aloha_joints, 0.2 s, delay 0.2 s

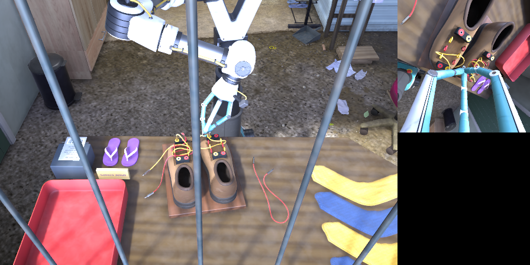R joints 104 33 -112 110 -98 93 -18, 461 -177 966, 12 -40 -91, 3 -91 40, 0, tips 0 -4 199, 6 5 198, -4 3 199. Torso joints 397. Base. Camera 1298 -304 1835, -69 8 -72, 14 99 -2
[1.818, 0.582, -1.960, 1.917, -1.711, 1.626, -0.317, 0.00, 0.000, -0.004, 0.199, 0.006, 0.005, 0.198, -0.004, 0.003, 0.199, 0.397, 0.000, 0.000, 0.000]

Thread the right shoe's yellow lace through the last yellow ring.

[1.807, 0.414, -2.032, 1.847, -1.822, 1.632, -0.424, 0.02, 0.000, 0.006, 0.195, -0.005, -0.003, 0.193, 0.009, -0.005, 0.193, 0.397, 0.000, 0.000, 0.000]
